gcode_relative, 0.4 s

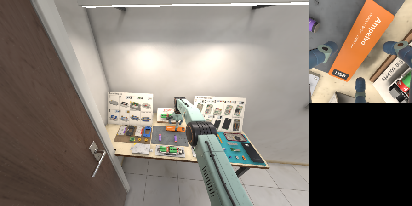R 692 47 47, 0 0 -100, 100 -7 0, 78, tips 0 -47 147, 41 23 146, -40 23 147. Base. Camera 59 212 737, 81 2 -59, 3 -100 0

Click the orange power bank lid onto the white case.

G91 G1 X0.9 Y-1.0 Z-1.4 A0.0 B0.0 C0.0 S77.9
